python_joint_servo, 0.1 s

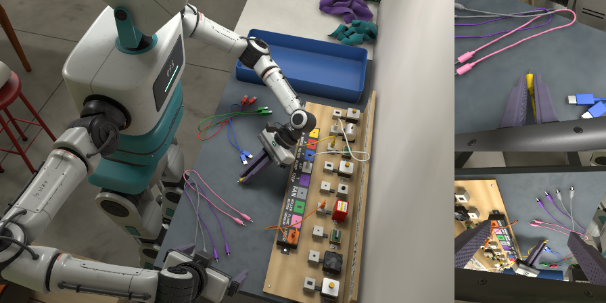R joints 28 100 -33 104 132 -73 -76, 373 -378 211, 12 56 -82, -98 21 0, 128. L joints 56 19 -72 74 103 -87 87, 363 -10 24, -54 -45 -71, -64 77 0, 12. Torso joints 401. Base. Camera 485 -725 1124, -15 58 -80, 97 26 1
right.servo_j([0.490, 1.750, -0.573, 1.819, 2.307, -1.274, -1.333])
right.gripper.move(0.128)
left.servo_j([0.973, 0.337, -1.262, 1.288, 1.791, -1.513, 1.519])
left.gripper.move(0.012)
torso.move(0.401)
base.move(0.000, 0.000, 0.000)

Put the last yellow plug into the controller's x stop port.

right.servo_j([0.490, 1.751, -0.575, 1.819, 2.308, -1.273, -1.334])
left.servo_j([1.065, 0.394, -1.252, 1.408, 1.759, -1.558, 1.627])
left.gripper.move(0.000)
